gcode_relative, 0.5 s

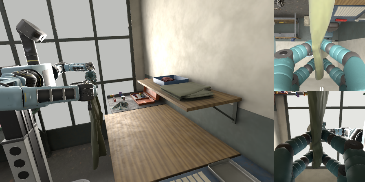R 343 -167 404, 0 98 -21, -100 0 0, 0, tips 20 -8 132, 19 8 133, -19 1 130, -19 -13 130. L 346 164 403, -1 -90 -43, 100 -1 0, 0, tips 19 5 132, 19 -8 132, -19 -8 133, -19 8 133. Base. Camera 402 -990 589, 24 94 -25, 96 -27 -8

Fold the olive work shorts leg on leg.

T1 G91 G1 X0.2 Y-0.3 Z-45.6
T2 G91 G1 X0.6 Y0.4 Z-45.4
